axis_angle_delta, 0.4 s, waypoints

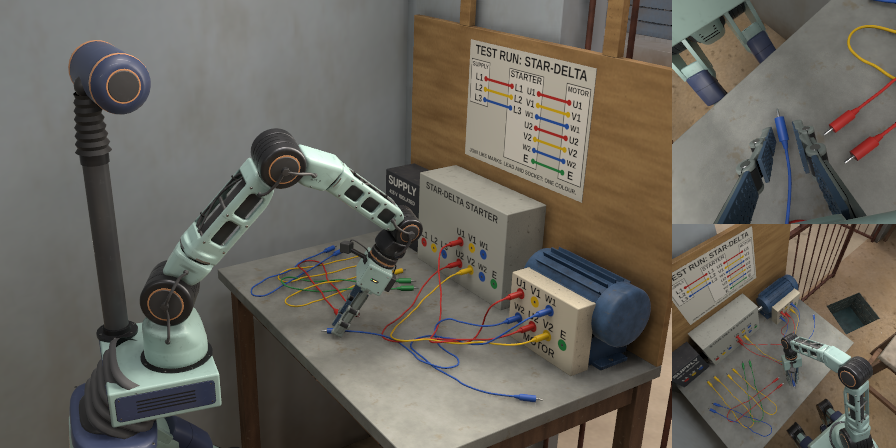R 407 34 25, -47 17 -87, 34 94 0, 27. Base. Camera -121 -1508 949, 29 87 -38, 95 -32 -1

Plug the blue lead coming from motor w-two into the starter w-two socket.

position: 0.0 0.0 -0.1; rotation: -0.20 -0.94 -0.26 0.1; gripper: 0.0
base: 0.0 0.0 0.0
